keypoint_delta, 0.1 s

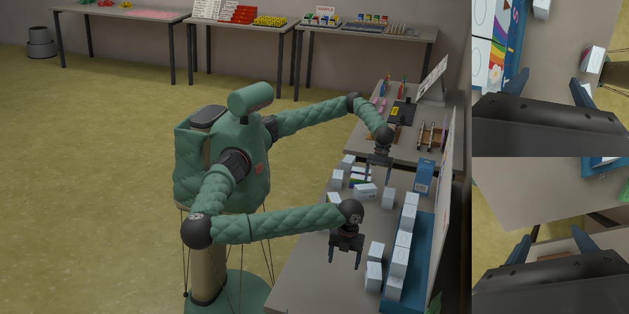R 385 1085 1329, 0 100 0, 92 0 -40, 80. L 650 1094 1915, -15 93 -34, -92 0 39, 80. Base. Camera 1334, 0 46 89, 100 -1 0

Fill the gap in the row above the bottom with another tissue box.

R500500500 L504502568495496491495496491 B500500500
